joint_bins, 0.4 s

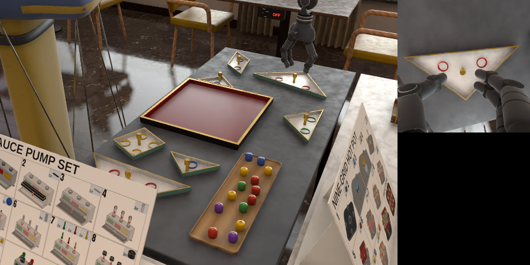R joints 90 -4 -127 53 -59 22 19, 929 94 85, -1 0 -100, -71 71 1, 60, tips 0 -49 177, 15 34 178, -15 34 178. Torso joints 829. Base. Camera 590 -1496 737, -3 85 -53, 100 5 2

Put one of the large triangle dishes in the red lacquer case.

123 129 137 123 120 121 119 51 128 140 128 128 123 128 128 123 128 129 128 128 128
